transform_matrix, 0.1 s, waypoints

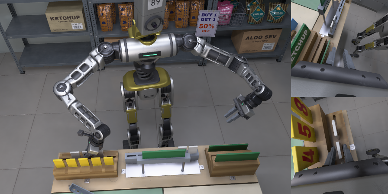R 430 -391 73, -6 -50 -87, -99 12 0, 24. L 452 334 229, -1 -64 -77, -100 2 0, 24. Base. Camera 1230 -187 1322, -67 9 -74, 16 99 -2
right matrix: -0.109 -0.992 -0.060 0.430 -0.859 0.124 -0.497 -0.391 0.500 -0.003 -0.866 0.073; gripper: 0.024
left matrix: -0.015 -1.000 -0.011 0.452 -0.766 0.019 -0.643 0.334 0.643 -0.001 -0.766 0.229; gripper: 0.024
base: 0.000 0.000 0.000

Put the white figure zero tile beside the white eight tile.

right matrix: -0.108 -0.992 -0.059 0.430 -0.859 0.123 -0.497 -0.391 0.500 -0.003 -0.866 0.074; gripper: 0.000
left matrix: -0.015 -1.000 -0.015 0.452 -0.768 0.021 -0.640 0.334 0.640 0.002 -0.768 0.229
base: -0.001 0.000 0.000
